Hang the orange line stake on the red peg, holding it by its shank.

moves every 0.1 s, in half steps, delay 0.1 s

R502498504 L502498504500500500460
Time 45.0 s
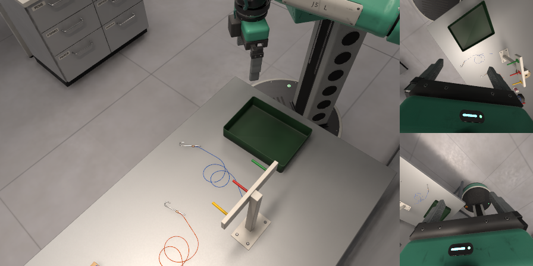C556 R454629463501600500483500599110e474587553 L518639394500600501516501401110e601590352

L496504495500494500460
L486512485500486500460
L468528466500468500460
L449544449500448500472
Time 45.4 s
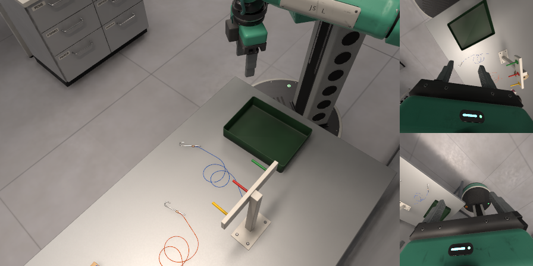C556 R454628463501600500483500599110e474587553 L516641392500600501523501403051e601590352

L439554436498434501500
L437558433498428501500
L438556434499428503500
R504498503 L438558434499428503500
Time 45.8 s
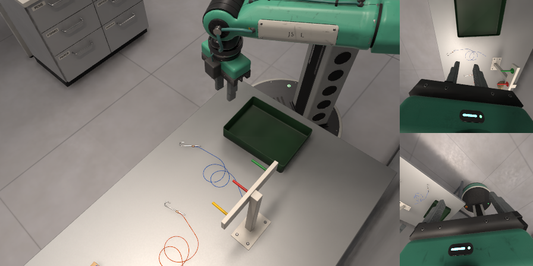C556 R454629463501600500483500599110e474587553 L503653378501600501565500424034e594586353

L437560433499426503500
L438562434498426501500
L439564436498426501500
L438566439499426503500
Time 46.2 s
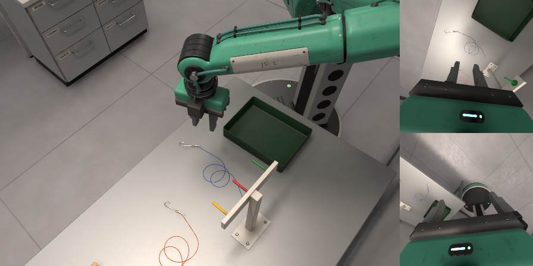C556 R454629463501600500483500599110e474587553 L490666364501600500594499467034e581582354

L439568438499426503500
L444568438499428503500
L445570440499428503500
L446574444499426503500
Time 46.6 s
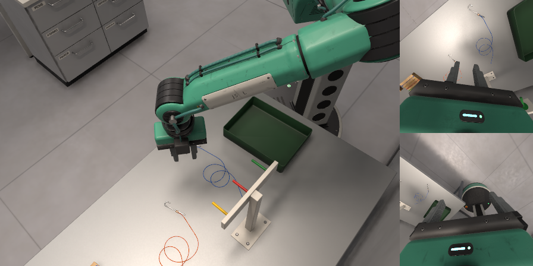C556 R454629463501600500483500599110e474587553 L478681350501600500598499519034e564584356

L450580446499426503500
L455586448499426503500
L463586455499432503500
L473584466499438503500
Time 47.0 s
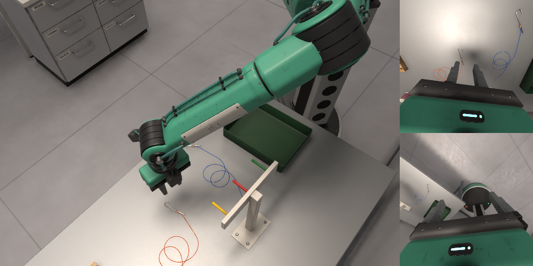C556 R454629463501600500483500599110e474587553 L468698339500600500575499566034e547591358

L486572480499452503500
L496552491501466502500
L501526497501480502500
L503508501498490501500
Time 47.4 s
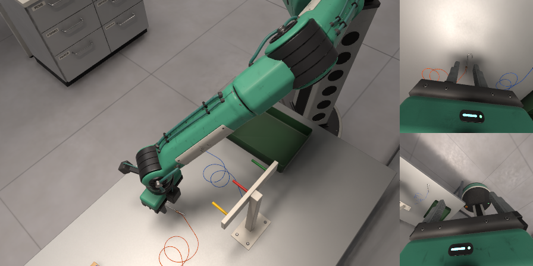C556 R454629463501600500483500599110e474587553 L465712334500600501552499586034e538601359

hold
hold
hold
hold
hold
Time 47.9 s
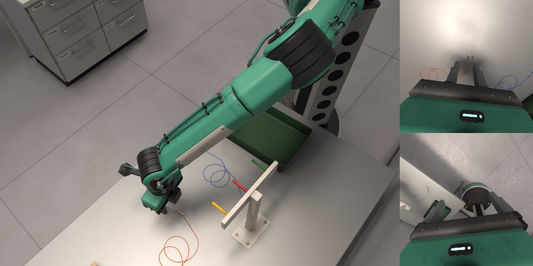C556 R454629463501600500483500599110e474587553 L465713334500600500549500587034e537601360

L504494505
hold
hold
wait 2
L502502504
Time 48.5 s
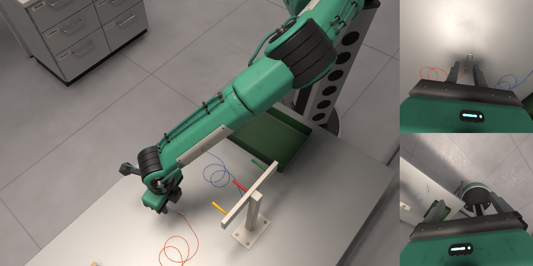C556 R454629463501600500483500599110e474587553 L465713335500600500549500587034e537601360

L500506504500498500500
L499508503
L499508503500496500500
L499510503
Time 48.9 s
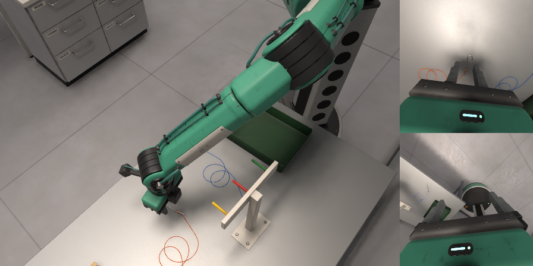C556 R454629463501600500483500599110e474587553 L465715335500600500549500587034e536602360

L501508502500498500500
L505508502
L507508501e487506506
L507508501
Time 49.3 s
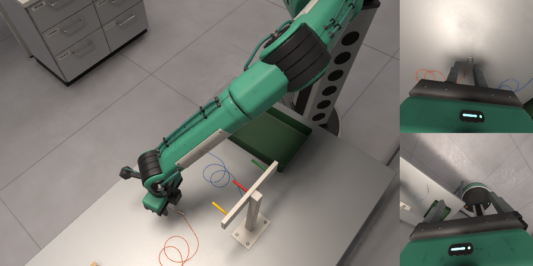C556 R454629463501600500483500599110e474587553 L465717335500600500547500588034e535603360

L504504500
L505504502e487508504
L505506502e483502510
L505506502e481502511
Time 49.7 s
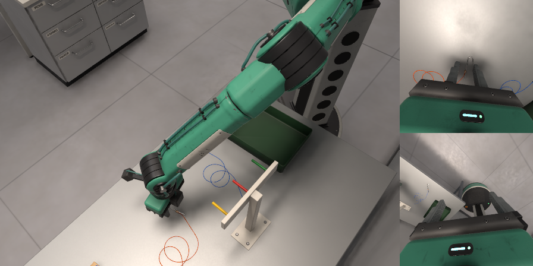C556 R454629463501600500483500599110e474587553 L466719335500600500547500588034e534603361

L505504502e483502510
L505504502e481502511
L505506502e476500516
L505506502e473500517
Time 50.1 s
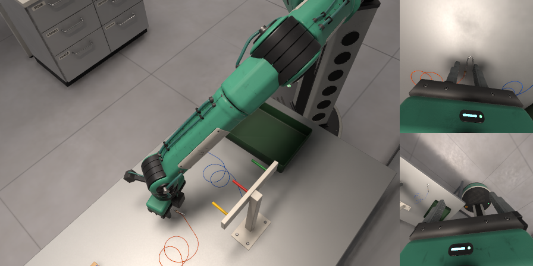C556 R454629463501600500483500599110e474587553 L467721334500600500547500588034e531602363

L505506502e474500519
L501498502e501510497
hold
hold
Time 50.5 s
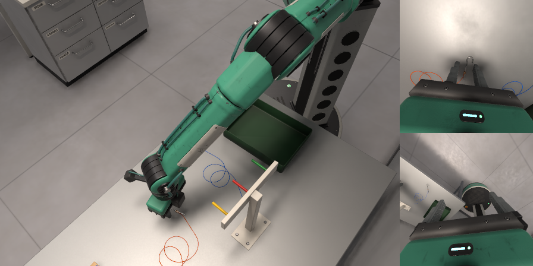C556 R454629463501600500483500599110e474587553 L467721335500600500547500588033e529601365

hold
L503498501
hold
L503498501500500500466
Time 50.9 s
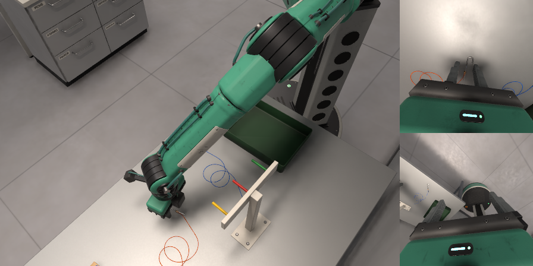C556 R454629463501600500483500599110e474587553 L467721335500600500547500588034e530601364

hold
hold
hold
hold
hold
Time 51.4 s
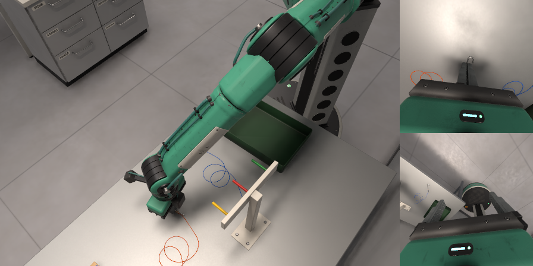C556 R454629463501600500483500599110e474587553 L467721334500600500547500588001e530601364

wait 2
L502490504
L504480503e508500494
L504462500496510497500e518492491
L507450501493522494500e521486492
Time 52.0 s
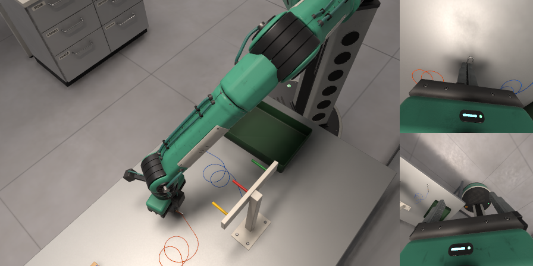C556 R454629463501600500483500599110e474587553 L467719334501600500548500588001e531600363

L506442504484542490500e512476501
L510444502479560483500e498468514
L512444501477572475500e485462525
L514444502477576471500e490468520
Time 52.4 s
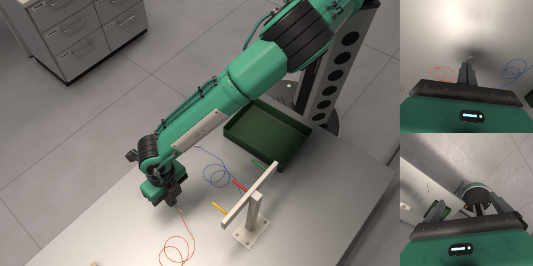C556 R455629463501600500483500599110e474587553 L468708334507599487575503566001e535594363

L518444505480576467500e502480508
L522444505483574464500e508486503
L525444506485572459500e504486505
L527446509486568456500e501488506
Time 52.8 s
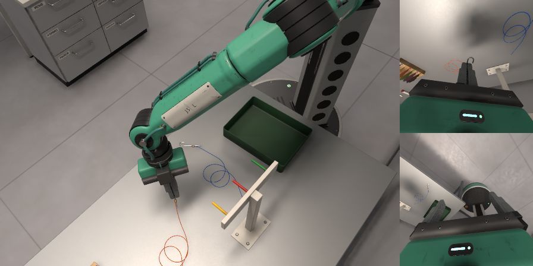C556 R455629463501600500483500599110e474587553 L472697335518593467598488518001e536588366

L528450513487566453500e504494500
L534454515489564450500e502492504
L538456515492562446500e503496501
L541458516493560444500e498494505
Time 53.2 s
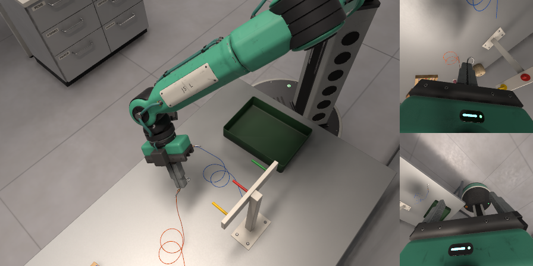C556 R454629463501600500483500599110e474587553 L478687337527581449585455474001e538585366

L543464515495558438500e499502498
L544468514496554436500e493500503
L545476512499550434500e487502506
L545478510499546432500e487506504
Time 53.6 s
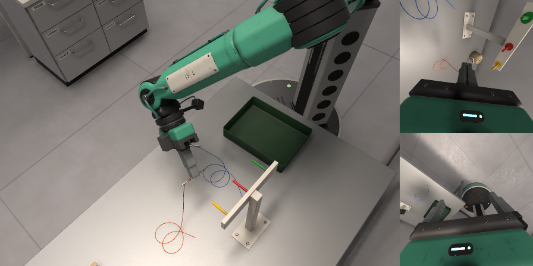C556 R454629463501600500483500599110e474586553 L486680340535566433541425448001e539584366

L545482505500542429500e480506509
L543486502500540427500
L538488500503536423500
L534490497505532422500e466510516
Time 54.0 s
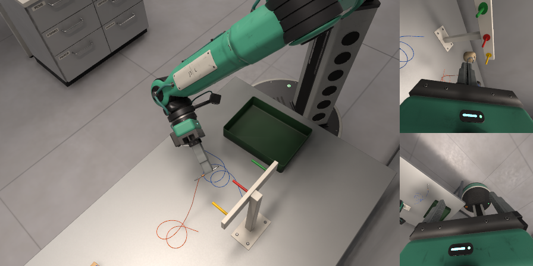C556 R454629463501600500483500599110e474587553 L495677340541546421482419444001e536583368

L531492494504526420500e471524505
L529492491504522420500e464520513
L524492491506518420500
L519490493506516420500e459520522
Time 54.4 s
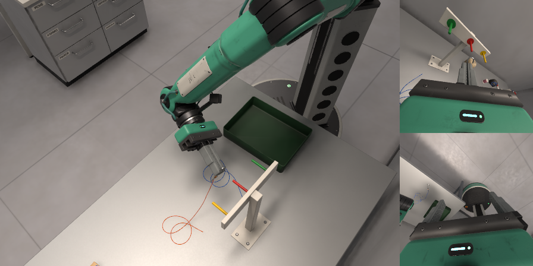C556 R455629462501600500483500599110e474587553 L501676338546524414432448449001e530586370

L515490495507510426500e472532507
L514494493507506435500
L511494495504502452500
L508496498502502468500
